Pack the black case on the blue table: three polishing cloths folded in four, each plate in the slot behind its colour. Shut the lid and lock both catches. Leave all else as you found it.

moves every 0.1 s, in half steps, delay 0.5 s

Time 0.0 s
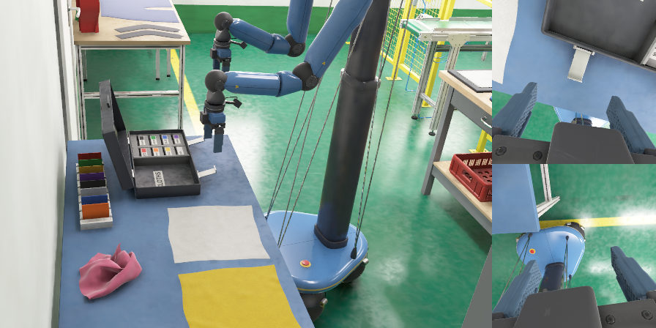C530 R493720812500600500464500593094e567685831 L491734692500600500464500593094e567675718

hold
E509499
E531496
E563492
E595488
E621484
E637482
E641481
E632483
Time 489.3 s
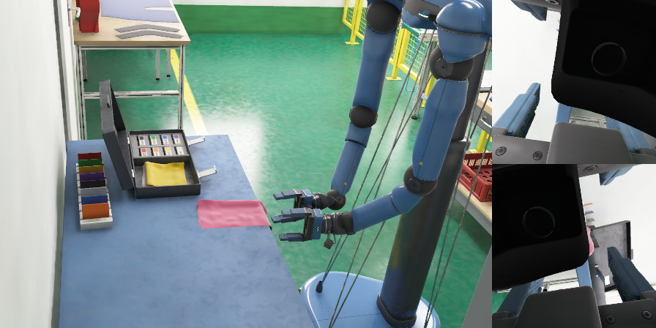C530 R545776662405502469498400500086e624710723 L549776639401502488502600500086e647710617

R502484500 L502486500
R511484505 L514486503
R520484504 L523484505
R521482505 L525482506
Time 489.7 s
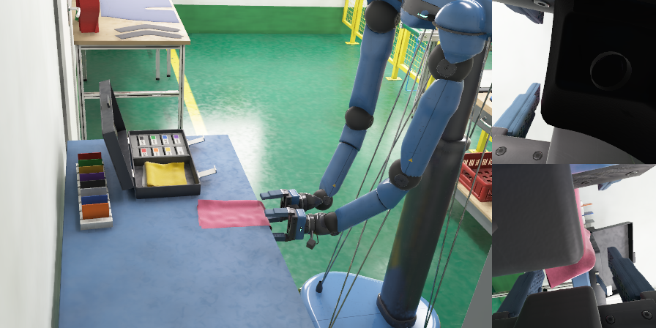C530 R534775660405502469498400500086e620710717 L537776637401502489502600500086e637710622

R521478505 L525480506
R520478504 L521478505
R516476504 L520474504
R512474503 L516472504
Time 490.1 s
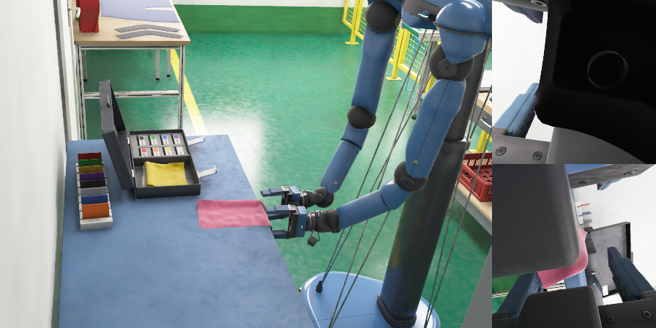C530 R536772661405502470498400500086e622710720 L539773638401502489502600500086e641710620

R508472502 L512470503
R506472501 L506468501
R504472499 L504472501
R502482500 L502482500
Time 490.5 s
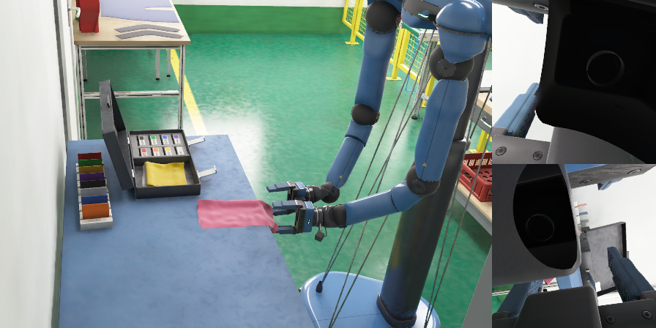C530 R540767662405502469498400499086e627710727 L544768639401502489502600500086e649710616

hold
hold
hold
hold
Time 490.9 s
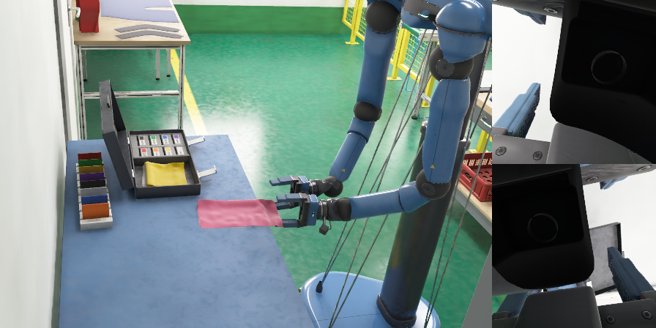C530 R542761662405502469498400499086e630710732 L546761639401502489502600500086e655710612

hold
R500500498
hold
hold
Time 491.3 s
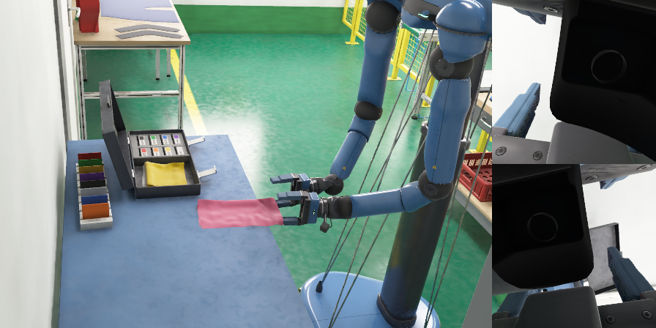C530 R542760662405502469498400499086e631709734 L546760639401502489502600500086e657710611

hold
R500502500500500500493 L500502500500500500493
R500504500 L500504500
R500506500 L500506500
R500508500500500500493 L498506500
R498510500 L498508500500500500493
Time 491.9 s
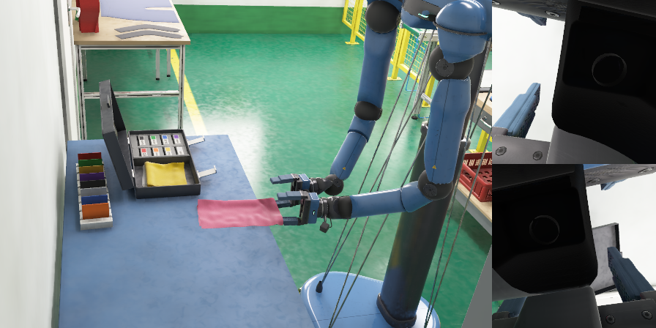C530 R542760662405502469498400500086e630709734 L546760639401502489502600500086e657710611

R498510500500500500493 L498510500
R498510500 L498512500500500500493
R498510500500500500493 L498510500
R498510500 L500510500500500500493
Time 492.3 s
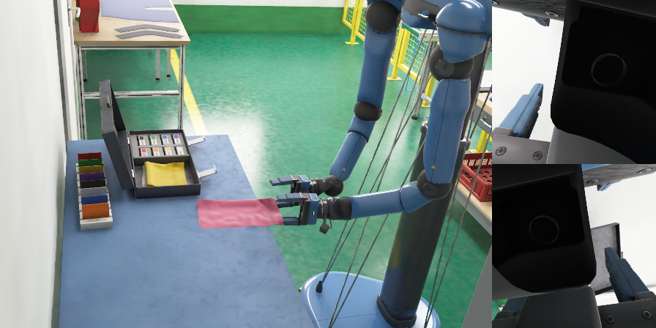C530 R542761662405502469498400500073e630710733 L546761639401502489502600500079e656710611

R498510500500500500493 L500510500
R498510500 L498512500500500500493
R498512500500500500493 L498512498
R498510500 L498510500500500500493
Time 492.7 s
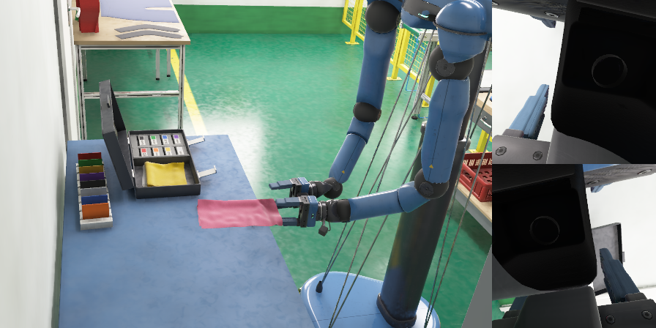C530 R542763662405501469499400500060e629710731 L545764639401502489502600500065e654710612

R498508500500502500493 L498508500
R498508500 L498508500500500500493
R498508500500500498493 L500508500
R500508500 L500506500500500500493
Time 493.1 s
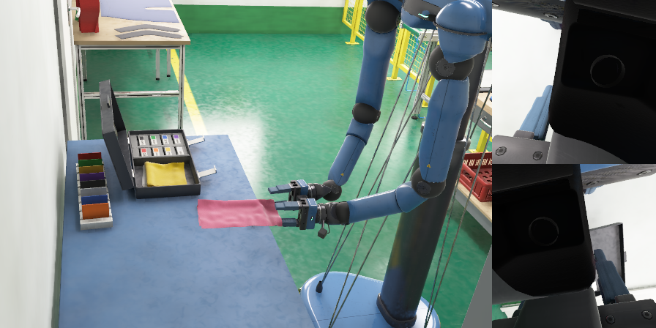C530 R541766662405501469499400500046e628710729 L545766639401502489502600500051e652710614

R500506500500500500493 L500504500
R500502500 L500502500500500500493
R500500500500500500493
L500500500500500500493
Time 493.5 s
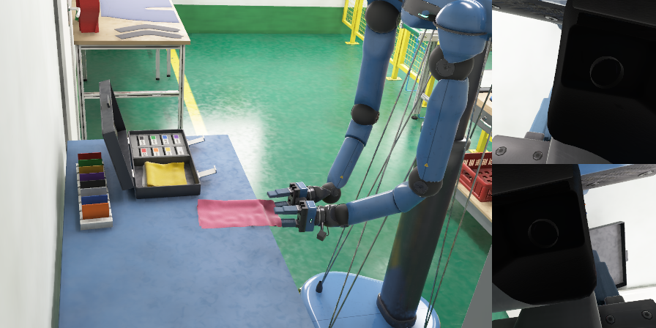C530 R541768661405502470498400500032e626710727 L545768639401501489501600500037e651710615

R500500500500500500493
L500500500500500500493
R500498500500500500496
L500498500500500500497
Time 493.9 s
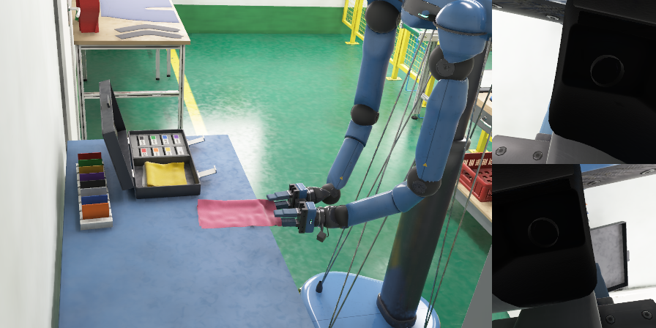C530 R541769662405502470498400500018e626710726 L545769639401501489501600500023e650710615

R500500500500500500497
L500500500
hold
L500500500500500500497
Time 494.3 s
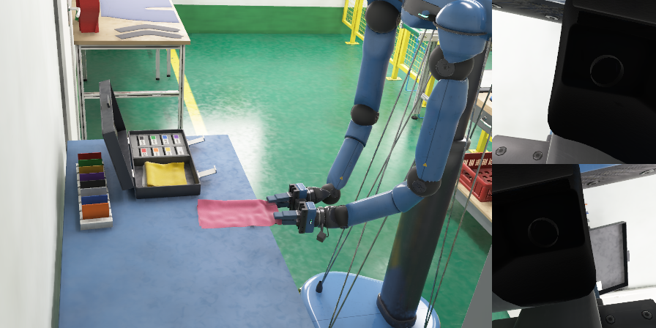C530 R541769661405502470498400500004e626710726 L545769639401501489501600500008e650710616

hold
hold
R498486502501500496500 L497486497501498494500
R494470501502500490500 L493470496502498490500
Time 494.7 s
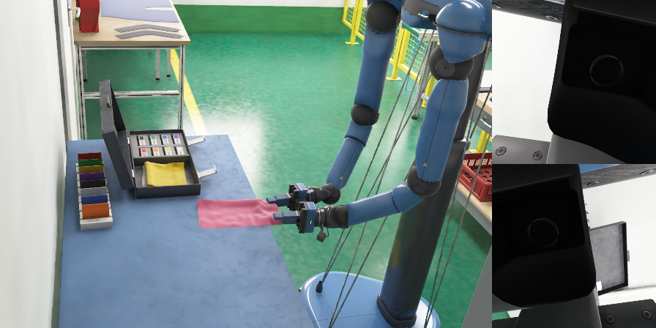C530 R541769661405502470498400500002e626710726 L545769639401501489501600500002e650710615

R492456500504500484500 L493456496503500486500
R490446500504500482500 L490444498504500482500
R484442496502500482500 L486440497504500482500
R480442496502500484500 L480444496502500482500
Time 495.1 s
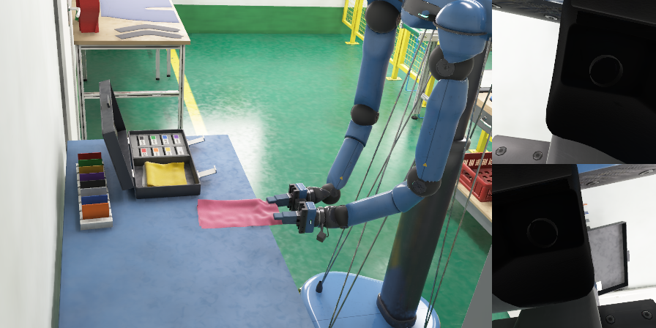C530 R541769661405502470498400499002e626710726 L545769639401502489502600500002e650710616

R477444495504498484500 L477446495502500484500
R475444494504498484500 L475446494504500484500
R473444494504500484500 L475444494504498484500
R475446494504500482500 L475444494504498482500
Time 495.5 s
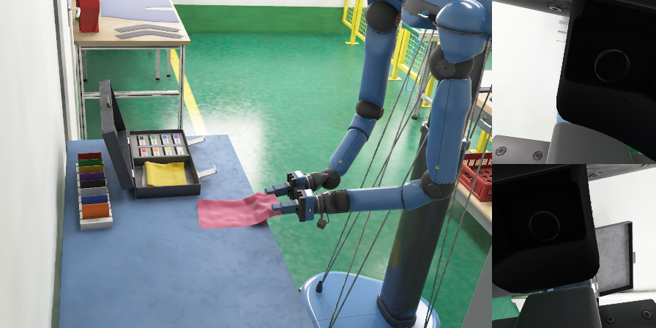C530 R538759662406515470486401497002e632709735 L542758638402514488514599503002e658709610

R475446494504498482500 L476446497502498482500
R475446494504498484500 L476446497502500484500
R473446494504500484500 L475446494504500482500
R473446492504500482500 L473446494504500482500
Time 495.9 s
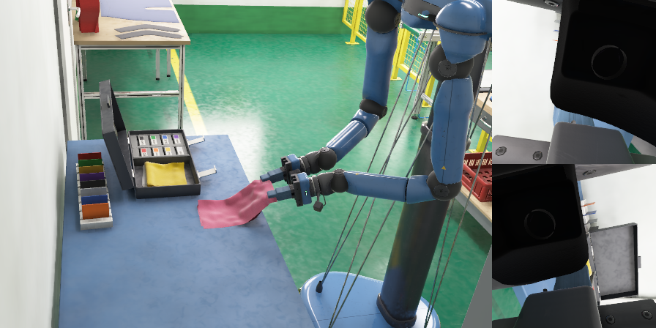C530 R533746660408527470474404495002e636708737 L537746637404527488526596505002e663709609

R471446491504498484500 L472448496504500484500
R469448493503498486500 L470450495503498486500
R469450493503498486500 L469448493501498486500
R469448493503498486500 L467448493501498486500
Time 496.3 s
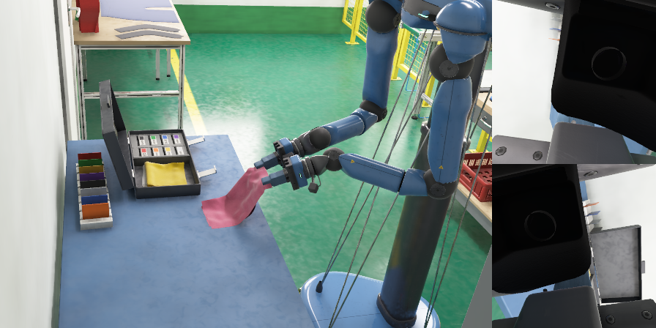C530 R527733659413539470462408493002e635709734 L532733636409539488538592508002e660709612

R467448493503500486500 L467448493503498488500
R467448493503500486500 L469448493503498488500
R467448493503500486500 L469448491503500486500
R469446493503500488500 L471446493503500486500
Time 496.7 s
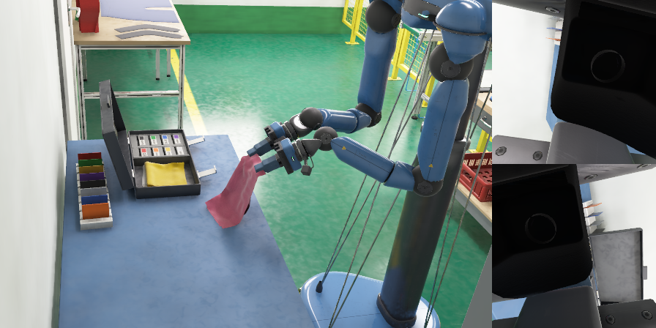C530 R520721657418549470451413490002e629710727 L525722635414550489549587511002e651710616

R475444494503500488500 L475444494503498488500
R479442495503500488500 L479442495503498488500
R480440496503500488500 L480442496503500488500
R480442496505500489500 L480442496503500488500
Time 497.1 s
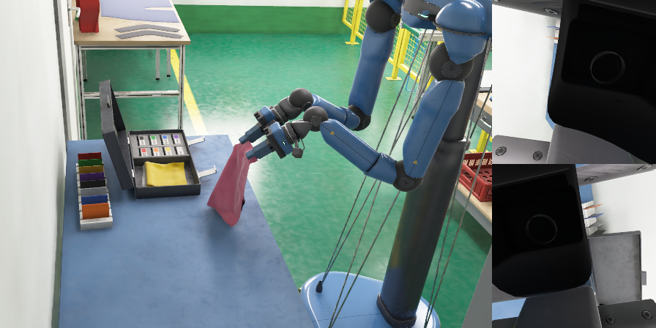C530 R513710656424558471443419488002e617710718 L518710633419558489557581512002e637710620

R482452496502500490500 L482452496502500490500
R488466497502500492500 L488466497502500492500
R494482499 L494482499
L500492500
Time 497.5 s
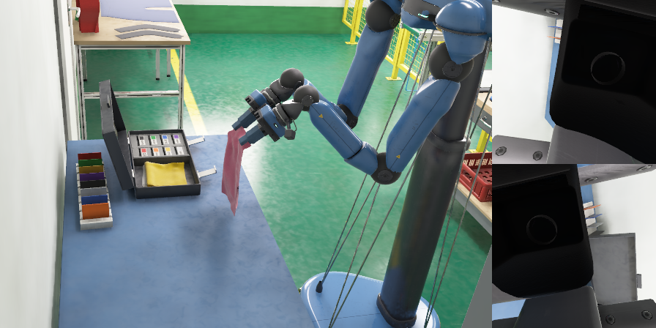C530 R507697654429565472436424486002e604707709 L512697632425565490564576515002e622707623

L502498500
R502498500
hold
hold
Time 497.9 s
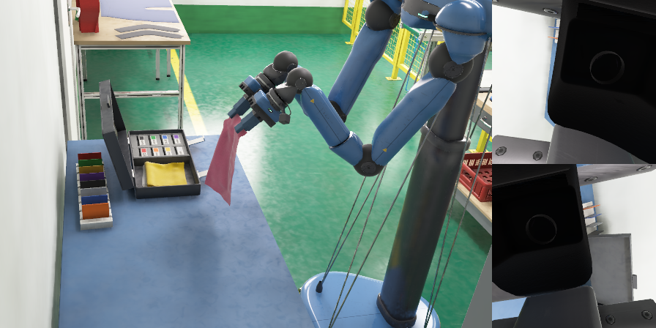C530 R504688654434570473431429485002e592702702 L509688631430570491569571516002e609702625

hold
hold
hold
hold
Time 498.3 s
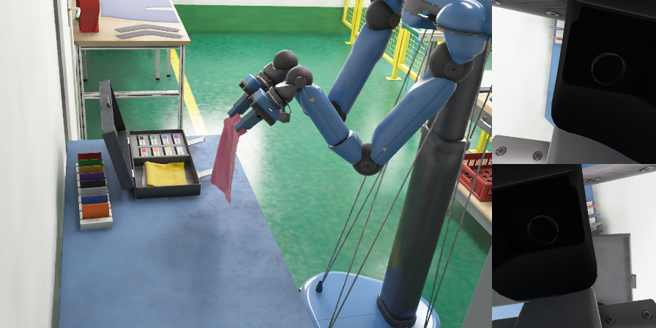C530 R504688654434570473431429485002e591702701 L509688631429570491569571516002e608701625

hold
hold
hold
hold
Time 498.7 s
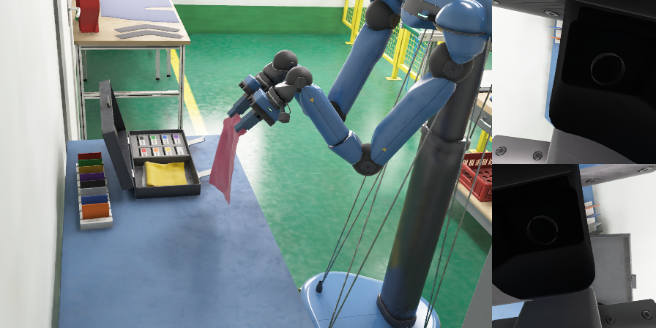C530 R504688654434570473431429485002e591702701 L509688631430570491569571516002e608701625

hold
hold
hold
hold
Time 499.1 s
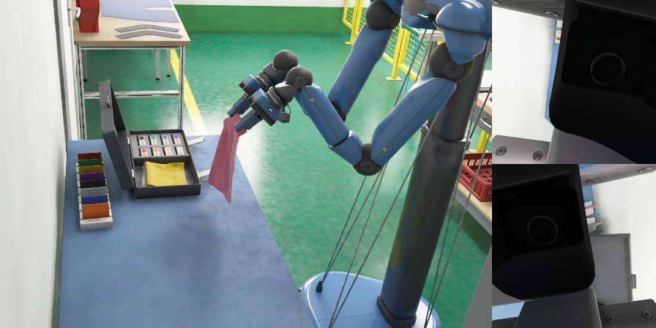C530 R504688654434570473431429485002e591702701 L509688631429570491569571516002e608701625

hold
hold
hold
hold
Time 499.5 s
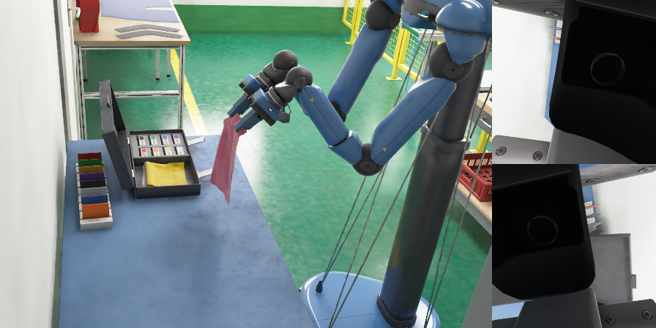C530 R504688654434570473431429485002e591702701 L509688631429570491569571516002e608701625

B501497500
B505489500
B511477500
B516466500
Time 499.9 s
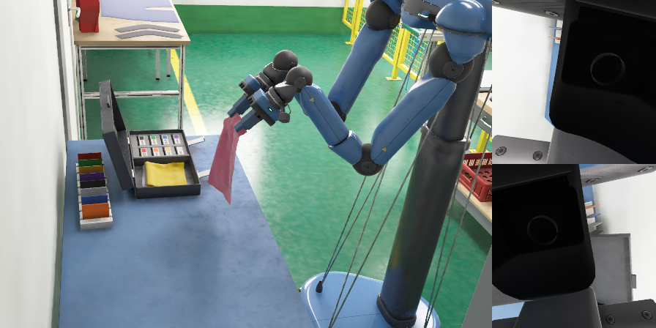C530 R504688654434570473431429485002e591702701 L509688631429570491569571516002e608701625

B520457500
R491504512498498498500 B523450500
B525446501
B526444501
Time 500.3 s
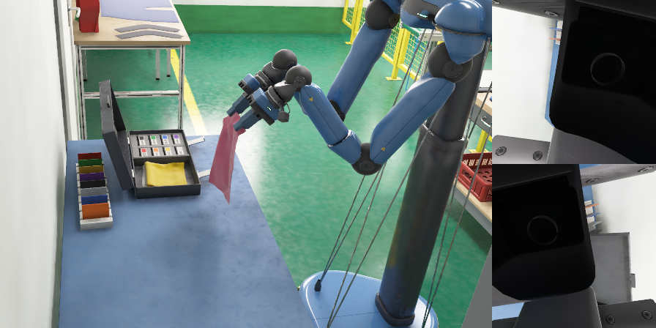C530 R503687655434570473432429484002e590702703 L508687633429570492568571516002e607701627

B525445500
R503498497 B524448500
B522453501
B519460500
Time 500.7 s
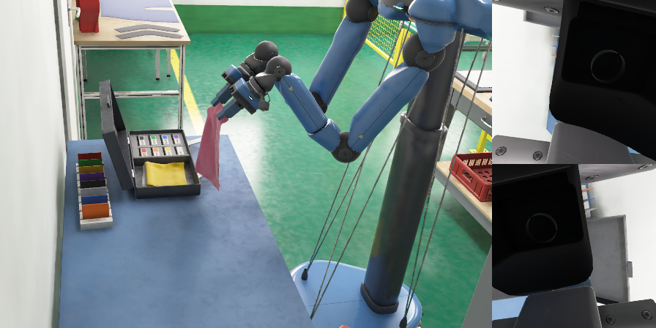C530 R488688675434570473431429484002e578702719 L493688652430570491569571516002e594701643

B514469500
B510479500
B504490500
hold
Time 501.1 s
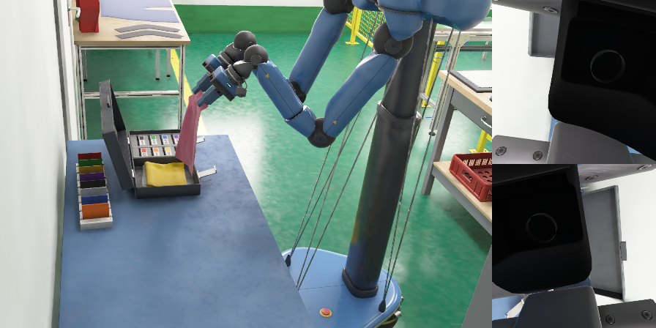C530 R472688695434570472431429484002e561702741 L477688673430570491569571516002e578701664

hold
hold
hold
hold
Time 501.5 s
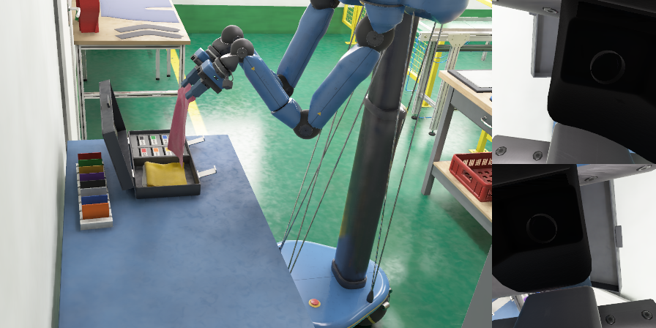C530 R463688707435570472431430484002e551702753 L468688684430571491569571515002e568701677

hold
hold
hold
hold
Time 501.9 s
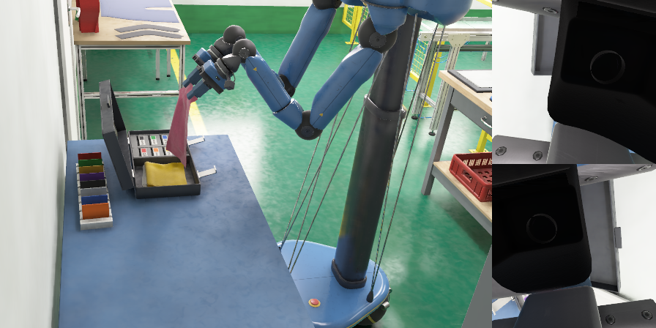C530 R465688705434570473431429484002e551702754 L470688682429570491569571516002e568701677

hold
hold
hold
hold
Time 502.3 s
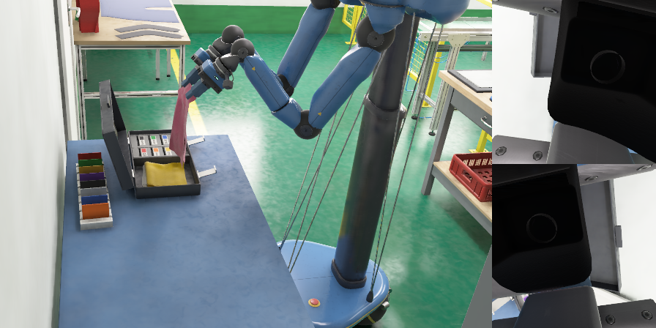C530 R464688706435570472431429484002e551702754 L469688683430570491569571516002e568701677

hold
hold
hold
hold
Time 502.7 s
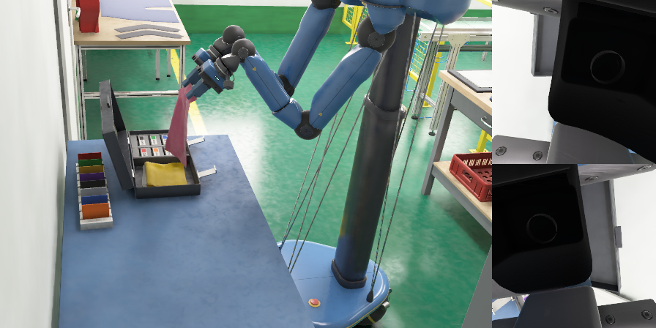C530 R464688706434570472431429484002e551702754 L469688683429570491569571516002e568701677

hold
hold
hold
R500518500500500498500 L500518500500500498500
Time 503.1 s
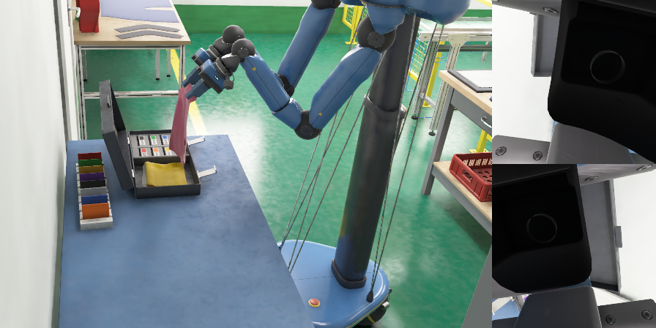C530 R464688706434570472431429484002e551702754 L469688683429570491569571516002e568701677

R500538502 L500538498501500496500
R500544502501502496500 L500544498501500496500
R500542500501502494500 L498542500501500494500
R496540499501500494500 L496540501501502494500
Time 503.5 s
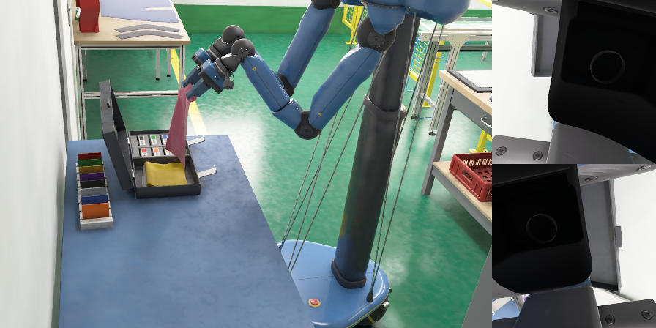C530 R464688706434570472431429484002e551702754 L469688683430570491569571516002e568701677

R492538498501500494500 L494538499501502494500
R484532496501500494500 L484532496501500494500
R477524495501500494500 L475524494501500494500
R469516493501500494500 L469516493501500494500
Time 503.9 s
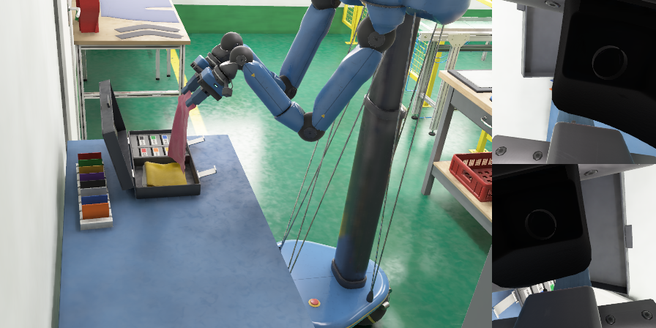C530 R464696706436572473429431484002e554703755 L469696683431572491571569516002e571703676

R463512492501500494500 L465512492502500492500
R463512492501500494500 L463512492501500494500
R463512492501500494500 L463512492501500494500
R465514492501500494500 L467514492
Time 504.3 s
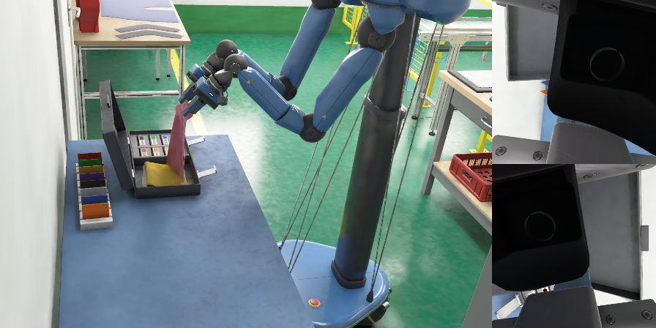C530 R461704705439575474426435484002e554703756 L466704682435576492574565516002e571703676

R469518493501500494500 L469518493501500496500
R471522493501500496500 L469522493501500494500
R470524495501500496500 L471524493
R472526496501500496500 L473526494501500496500
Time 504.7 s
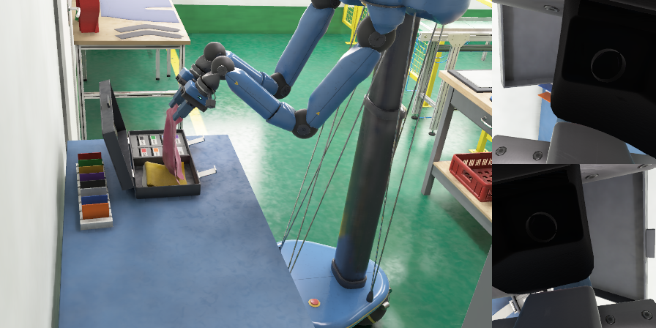C530 R453707704443578475423438483002e548700754 L458707681439579493577561517002e565700675

R475526494501500496500 L473528494501500494500
R475528492501500496500 L475528492
R475530494501500494500 L477530493501500496500
R477530495501500494500 L475530494501500494500
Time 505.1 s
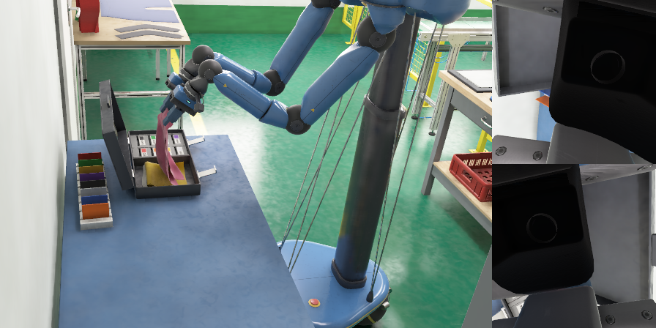C530 R446712702446581476421442482002e542697752 L451711679442581494579558518002e559696675

R477530495501500496500 L477530495501500494500
R478532497501500496500 L479532495503500497500
R481534496501500496500 L482534496503500497500
R482534496501500494500 L482534496501500496500
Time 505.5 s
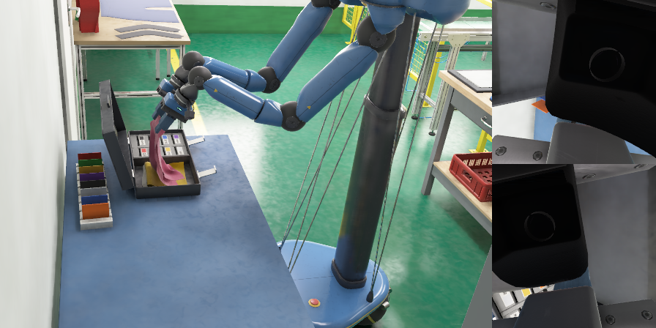C530 R440718701449583476419445482002e538694750 L445718677445583494581555518002e554693674

R484532496501500494500 L484534496499500494500
R486528497 L486526497
R490520498500500498500 L490520498500500498500
R496510499 L496510499
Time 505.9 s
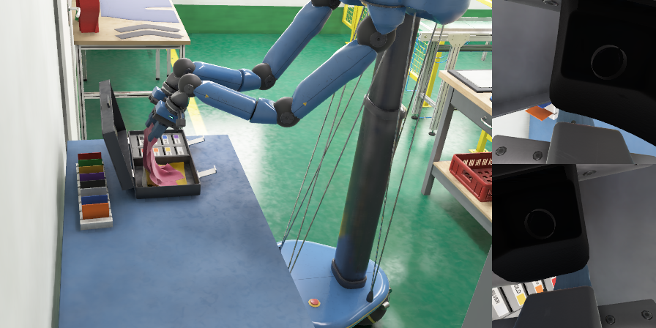C530 R434726700452585477417448481002e533690749 L439726676448585496583552519002e549689674

hold
L502498500
hold
hold
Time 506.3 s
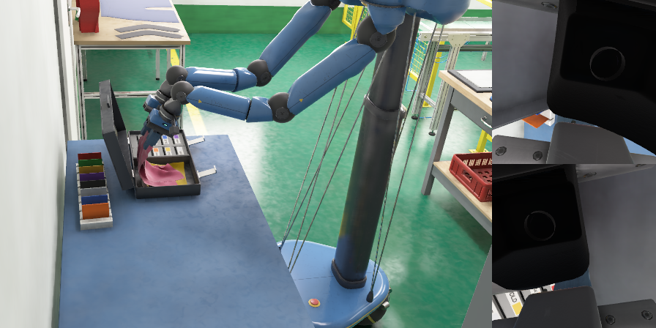C530 R431733699455587478415451481002e529687747 L436733675451587496585549519002e545686673

hold
L500500502
R498500502 L498500502
hold
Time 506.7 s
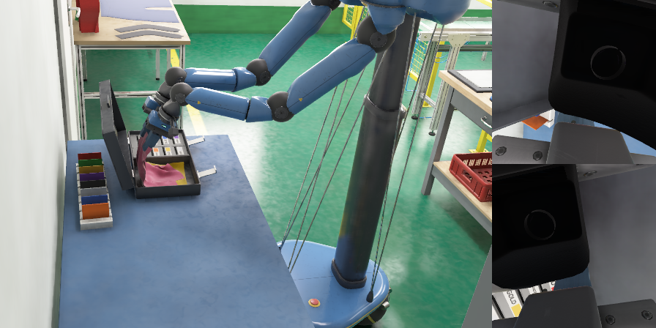C530 R430733699455587478415451481002e528686747 L436733675451587496585549519002e544685673

R500498500
hold
hold
hold
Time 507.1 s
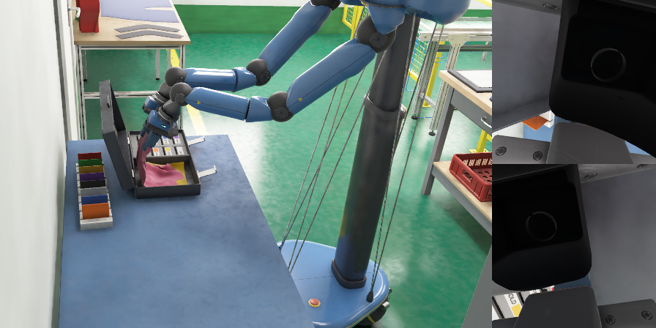C530 R430734699455587478415451481002e528686747 L435734675451587496585549519002e544685673

hold
R500490502 L500490502
R498480502 L498480502
R493472503 L493470503
R491466502 L491466502
R491462502500500502500 L491464502500500502500
R491462502 L493464503
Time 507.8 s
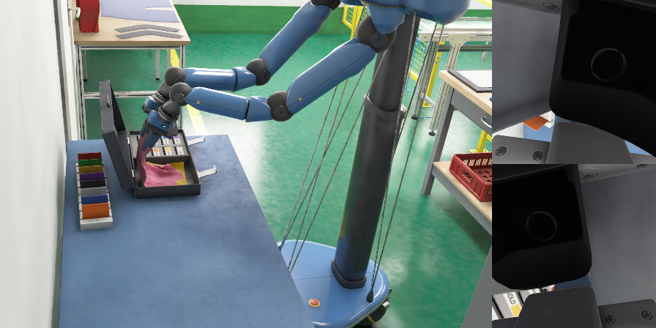C530 R430733699455587478415451481002e528686747 L435733675451587496585549519002e544685673

R493470503 L495470503
R495478503 L496478501
R500488502 L498486500
R500496500
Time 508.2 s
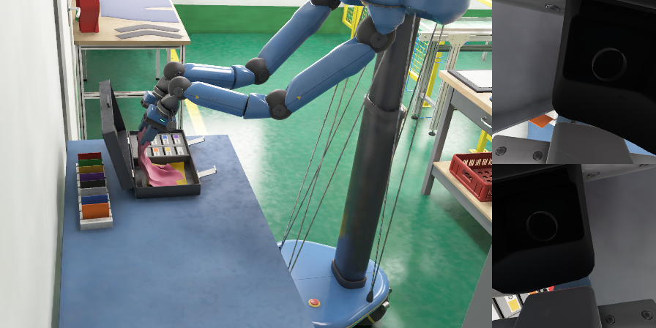C530 R429728699455587478415451481002e527684747 L434728676451587496585549519002e542683673

L500500500
hold
hold
hold
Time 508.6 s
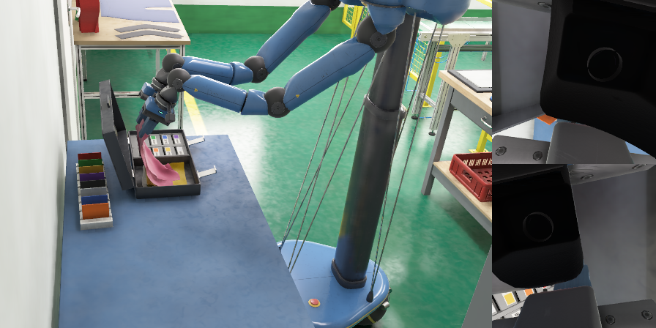C530 R427721700454586478415450481002e525683747 L432721676450587496585550519002e541682674

hold
hold
R502510500 L500510500
R502520500 L502520500
